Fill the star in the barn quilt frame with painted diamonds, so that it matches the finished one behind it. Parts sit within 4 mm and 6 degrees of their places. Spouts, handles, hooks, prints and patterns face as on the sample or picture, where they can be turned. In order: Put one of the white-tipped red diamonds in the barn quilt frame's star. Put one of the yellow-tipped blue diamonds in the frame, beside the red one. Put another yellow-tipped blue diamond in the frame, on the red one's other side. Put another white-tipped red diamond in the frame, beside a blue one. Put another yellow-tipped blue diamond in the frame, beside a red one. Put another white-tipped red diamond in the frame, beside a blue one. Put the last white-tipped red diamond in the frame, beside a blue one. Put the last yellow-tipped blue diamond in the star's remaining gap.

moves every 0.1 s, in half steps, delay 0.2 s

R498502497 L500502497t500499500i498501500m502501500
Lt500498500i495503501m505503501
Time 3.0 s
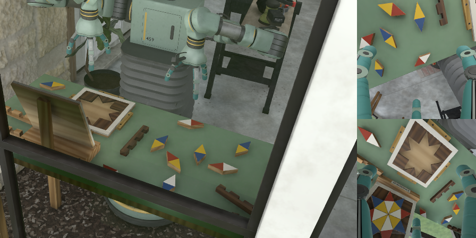C536 R441682584500600500596500471142t500418647i571541647m429541647e389646622 L533688561500600500404500529142t500582647i571459647m429459647e599647567

Lt500480506i482510505m518510505
L498502497t500474507i482510505m518510505
Lt500474506i482510504m518510504
Lt500470501i488507501m512507501
Lt500467496i491505500m509505500
Lt500467493i493504499m507504499
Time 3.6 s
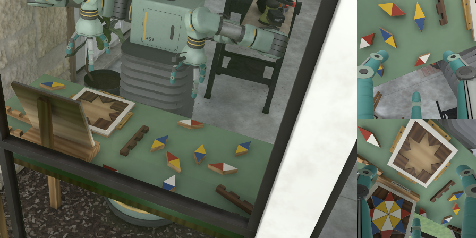C536 R441682584500600500596500471142t500418647i571541647m429541647e389646622 L533688561500600500404500529103t500557653i552470652m448470652e599647567

Lt500469489i494504499m506504499
Lt500471485i495503498m505503498
Lt500473482i495503498m505503498
Lt500476479i495503498m505503498
Lt500481480i495503497m505503497
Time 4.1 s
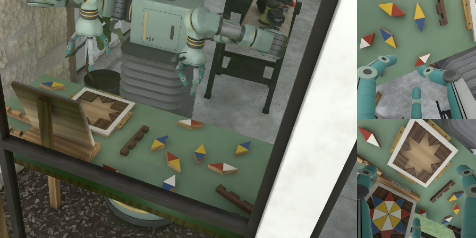C536 R441682584500600500596500471142t500418647i571541647m429541647e388646622 L533688561500600500404500529047t500502639i540477650m460477650e599647567

Lt500484482i495503497m505503497
Lt500488480i497502498m503502498
Lt500493489
Lt500498494
L498504497t500500496
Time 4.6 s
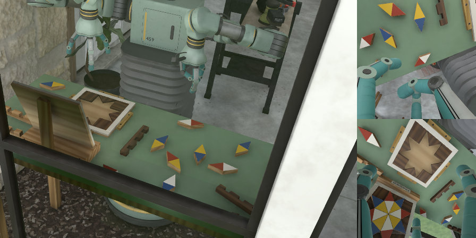C536 R441682584500600500596500471142t500418647i571541647m429541647e388646622 L533688561500600500404500529052t500473608i533481646m467481646e599647567

L498504494
Lt500500496
Lt500500496
hold
hold
hold
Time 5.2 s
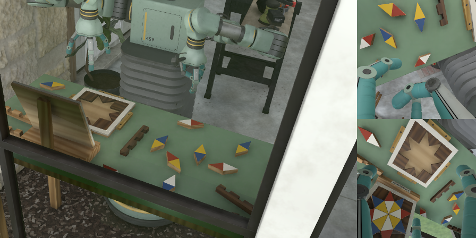C536 R441682584500600500596500471142t500418647i571541647m429541647e389646622 L533688561500600500404500529053t500472600i533481646m467481646e599648567

Rt500500499i499499499m501499499 Lt500500501
Rt500509503i489494504m511494504
Rt500526507i482490505m518490505 Lt500500501
Rt500526507i482490505m518490505 Lt500500502
Rt500528504i485491503m515492503
Rt500532499i490494501m510494501 Lt500499502
Rt500533495i492496500m507495500
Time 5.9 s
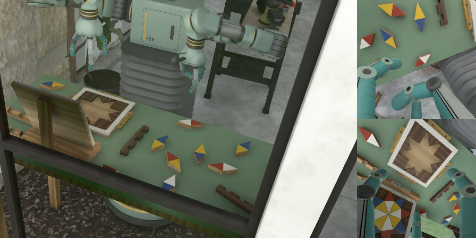C536 R441682584500600500596500471105t500443653i553531652m447531652e389646622 L533688561500600500404500529053t500472601i533481646m467481646e599648567

Rt500532491i494497499m505496499
Rt500530487i495497499m505497499
Rt500528483i496497498m505498498
Rt500526480i496497498m505498498
Rt500522478i495497498m505497498
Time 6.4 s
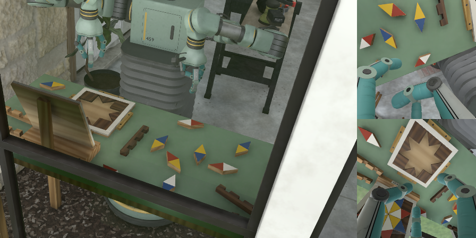C536 R441682584500600500596500471054t500493643i542525651m457524651e389646622 L533688561500600500404500529054t500471602i533481646m467481646e599648567

Rt500518481i495497498m505497498
Rt500514484i495497498m505497498
Rt500509484i496498498m505497498
Rt500504491m503498498
R499506496t500501495
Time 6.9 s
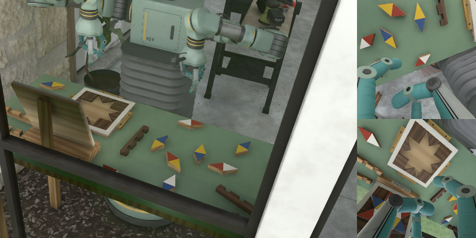C536 R441682584500600500596500471055t500524615i535520648m465521648e389646622 L533688561500600500404500529054t500471602i533481646m467481646e599648567

R498506494t500500496
hold
Rt500500496
Rt500500496
hold
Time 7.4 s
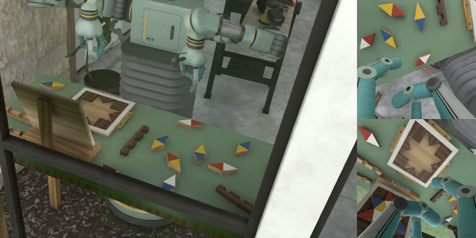C536 R441683583500600500596500471053t500528602i533519647m468519646e388647622 L533688561500600500404500529054t500471602i533481646m467481646e599648567

hold
R496502501500494500500 L502506493500498500500
R491502505500484500500t500500501 L508514484500494500500
R480504516500462500500 L525534460500484500500
R467508529500436500500t500500502 L541556435500474500500
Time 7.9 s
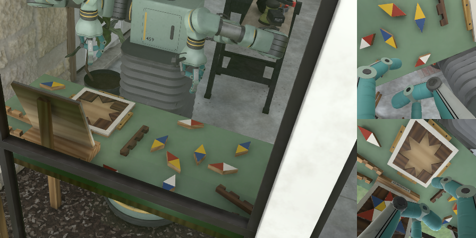C536 R441683584500600500596500474053t500528599i533519647m468519646e388647623 L533689560500600500404500528054t500471603i533481646m467481646e599648567

R455518543500410500500t500500502 L559584410500464500500
R444530552500392500500t500500502 L570606394500458500500
R441548557503384500500 L575622385500454500500
R436564558503380500500 L578630383500452500500
R437580559503378500500 L580630381500450500500
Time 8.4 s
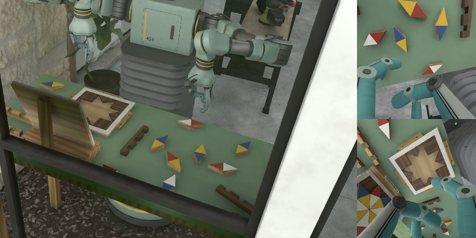C536 R432686593500600499595500532053t500528602i533519647m468519646e380647634 L544705544500600500400500505054t500471602i533481646m467481646e607658569

R436590558500376500500 L580628381499452498500
R437598559500376500500 L574612391499454498500
R437602559500378500500 L564592404499460498500
R437604559500378500500 L544562430497472500500
R437604559500378500500 L527536453497482500500
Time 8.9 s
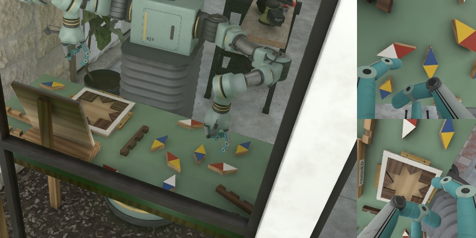C536 R419704605500600500537500593053t500528602i533519647m468519646e370656652 L560729521500600501404500472054t500471602i533481646m467481646e608671568

R437602559500376500500 L511518476
R437598559501376502500
R439590558501376502500 L501504494500500500500
R441578557501378502500
R445562553500388500500
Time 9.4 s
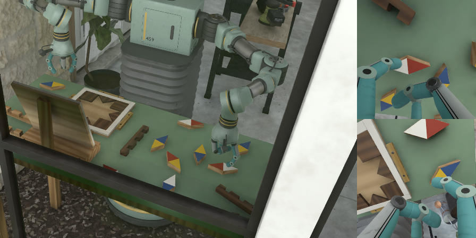C536 R408723617500600500461500592053t500528602i533519647m468519646e366664668 L564733516500600500407500464054t500471603i533481646m467481646e607674567

R450546547500402500500
R463530534500428500500
R476518519500454500500
R489508509
R496504501
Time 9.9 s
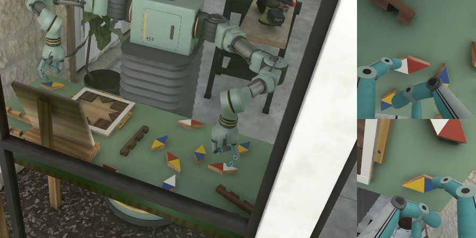C536 R398733627500600499410500543053t500528602i533519647m468519646e365670687 L563733516500600500407500464054t500471602i533481646m467481646e606673567

R499502498501498502500
hold
hold
hold
hold
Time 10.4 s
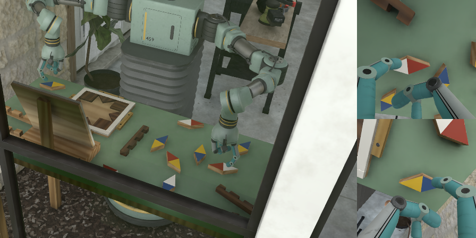C536 R397733628499600500408500540053t500528602i533519647m468519646e365670687 L563733516500600500407500464054t500471602i533481646m467481646e606673567

hold
L501504494
hold
hold
hold
L500504497
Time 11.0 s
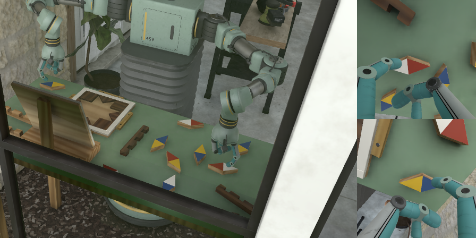C536 R397733628499600500408500540053t500528602i533519647m468519646e365670687 L564733515500600500407500464054t500471602i533481646m467481646e606673567

hold
hold
L500514497500498500500
L500526497
L503542498
L503550498500498500500
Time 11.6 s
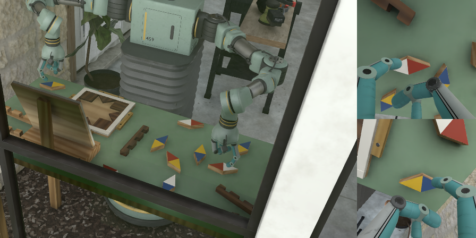C536 R397733628499600500408500540053t500528602i533519647m468519646e365670687 L564735516500600500407500464054t500471602i533481646m467481646e606674567

L503550498
L500544497
L499534496
L499524496
hold
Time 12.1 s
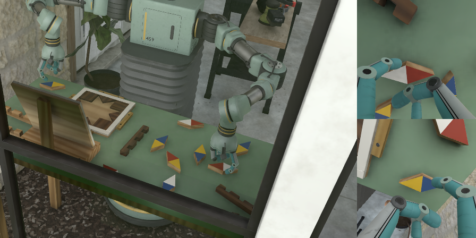C536 R397733627499600500408500540053t500528602i533519647m468519646e365670687 L564743516500600500407500463054t500471603i533481646m467481646e606679568

hold
hold
hold
Li492505500m508505500
hold
Li493504500m507504500
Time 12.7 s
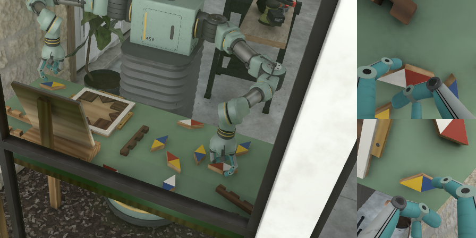C536 R397733628499600500408500540053t500528602i533519647m468519646e365670687 L564745516500600500407500463053t500471602i533481646m467481646e606679568

Li496502500m505502500
Li493502500m507502500
Li491502499m510502499
Li488503498m512502498
Li486503496m513502496
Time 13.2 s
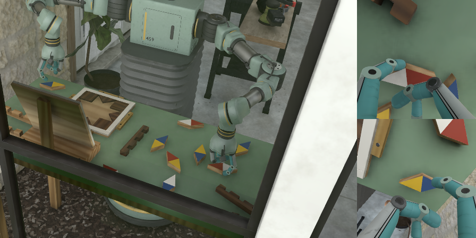C536 R397733628499600500408500540053t500528602i533519647m468519646e365670687 L564744516500600500407500463044t500471602i527486648m473486648e606679568

Li485503495m514502495
Li485501495m514501495
hold
hold
L500494497
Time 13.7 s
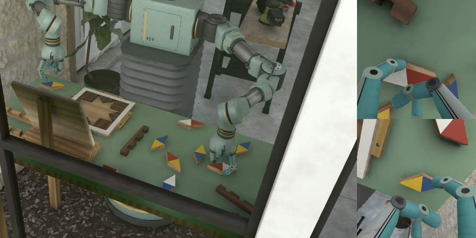C536 R397733627499600500408500540053t500528602i533519647m468519646e365670687 L564744516500600500407500463043t500471602i526486647m474486647e606679568

L498478497
L492454499501496502500
L481436505501492502500
L449436520502478499500
L416450538502464499500
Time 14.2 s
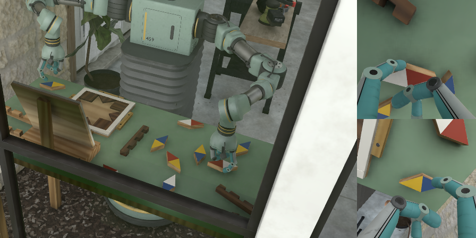C536 R397733627499600500408500540053t500528602i533519647m468519646e365670687 L563738516499600500408499462043t500471603i526485647m473486647e606676568

L378472555502450499500
L355488565500440500500
L344498570500434500500
L339502573500432500500e421526468
L339502573501430502500e406534467
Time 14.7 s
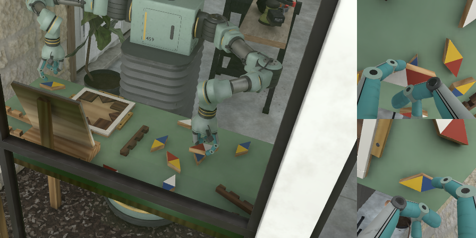C536 R397733628499600500408500540053t500528602i533519647m468519646e365670687 L543731526500600500422500437043t500471602i526485647m473486647e601674564

L337502575501430502500
L337502575501430502500
L339502576501430502500
L340502575501430502500
L340502575501430502500
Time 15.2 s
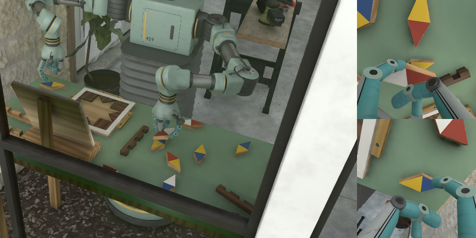C536 R397733627499600500408500540053t500528602i533519647m468519646e365670687 L507731543500600500465500406043t500471602i526485647m473486647e574682556

L339502573501430502500e350510503
L337502575500432500500e343504514
L339506573500432500500e343494524
L342510574500432500500e346490534
L352514568500436500500e358492543
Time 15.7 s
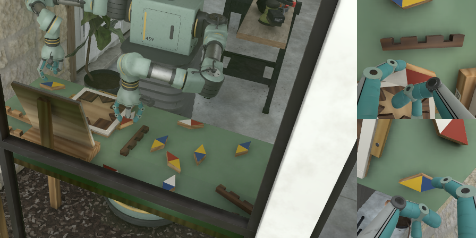C536 R397733628499600500408500540053t500528602i533519647m468519646e365670687 L477731557500600500508500400043t500471603i526485647m473486647e549685557

L372516560501444502500e375492545
L409516543501460502500e413492535
L444512526501476502500e449490522
L475508510
L490506500500496500500
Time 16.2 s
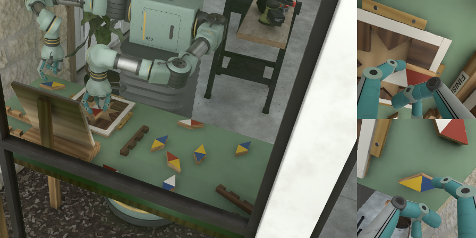C536 R397734628500600500408500540053t500528602i533519647m468519646e365670687 L449733571500600500547500412043t500471602i526485647m473486647e519683566

hold
hold
hold
hold
R500514497502500499500 L500512503
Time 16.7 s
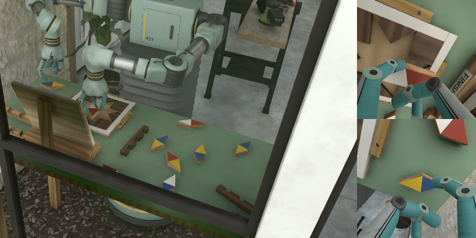C536 R397733628499600500408500540053t500528602i533519647m468519646e365670687 L448734571500600500549500413043t500471602i526485647m473486647e517683566

R502524496 L501522507
R502540496 L501530507
R502546496 L500532503
R500548497 L499528498
R500542497 L500526497
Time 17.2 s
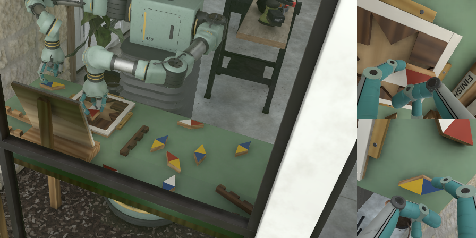C536 R397738627500600500408500540053t500528602i533519647m468519646e365671686 L448737573500600500549500413043t500471602i526485647m473486647e518686567

R502532499 L501520494
R502522499 L502516493
R500512497 L501512492
L501508492
hold
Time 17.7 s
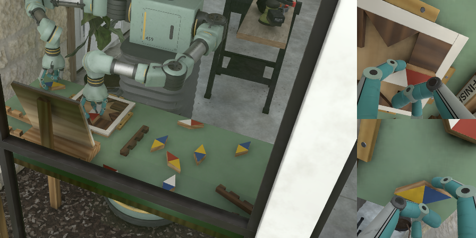C536 R397744628500600500408500540053t500528602i533519647m468519646e365672685 L448741572500600500549500413043t500471603i526485647m473486647e518688567

hold
hold
hold
hold
hold
R503502498
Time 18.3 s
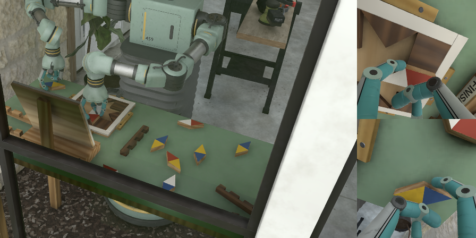C536 R397744627500600500408500540053t500528602i533519647m468519646e365672685 L448741572500600500549500413044t500471602i526485647m473486647e518688567

hold
hold
hold
hold
Li506497500m494497500
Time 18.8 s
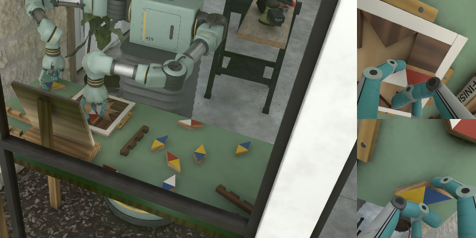C536 R397744627500600500408500540053t500528602i533519647m468519646e365672685 L448741572500600500549500413044t500471602i526485647m473486647e518688567

Li510494500m490494500
Li511494500m489494500
Li507496500m493496500
Li500500499m500500499
Li497502499m504501499
hold
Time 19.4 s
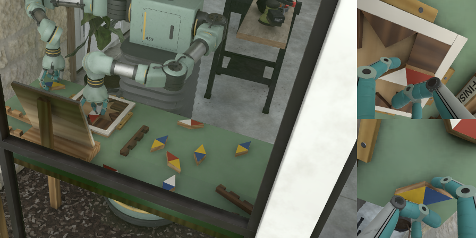C536 R397744627500600500408500540053t500528602i533519647m468519646e365672685 L448741572500600500549500413059t500471602i536479647m463480647e518688567

Li498501500
hold
hold
hold
hold
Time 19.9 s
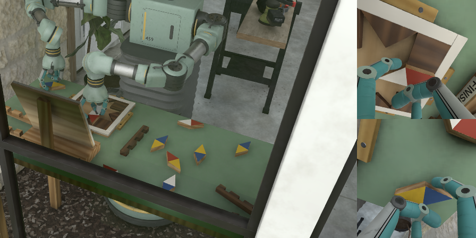C536 R397744627500600500408500540053t500528602i533519647m468519646e365672685 L448741572500600500549500413054t500471603i533481647m467481646e518688567

Ri492495499m508496500
hold
hold
Ri495497500m504498500
Ri493497500m506497500
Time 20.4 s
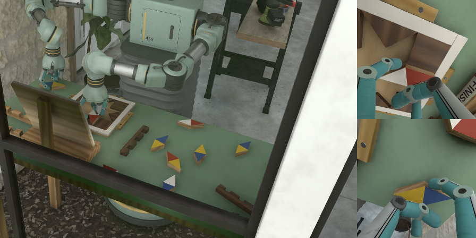C536 R397744627500600500408500540045t500528602i528515647m473515647e365672685 L448741572500600500549500413054t500471602i533481647m467481646e518688567

Ri490497499m508496499
Ri488497498m510496498
Ri486498497m512497497
Ri485499496m514498496
Ri485500495m516500495
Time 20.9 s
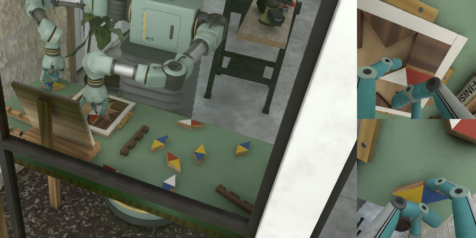C536 R397744627500600500408500540042t500528602i526513648m473513648e365672685 L448741572500600500549500413054t500471602i533481647m467481646e518688567

hold
hold
hold
hold
R500492497 L499494498
R502480496500498500500 L500484497
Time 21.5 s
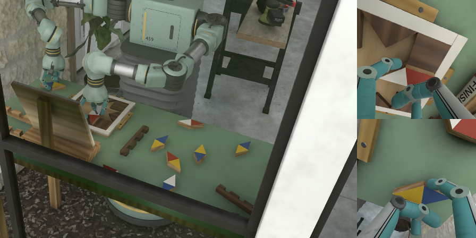C536 R397744627500600500408500540042t500528602i526514647m474514647e365672685 L448741572500600500549500413054t500471602i533481647m467481646e518688567

R507458492500496500500 L507468492502502499500
R515444483500492500500 L520458487502506499500
R535444460500482500500 L552458472500516500500
R558456434502470499500e501466423 L583466457500528500500
R581474409503456500500e505464377 L620482439500540500500
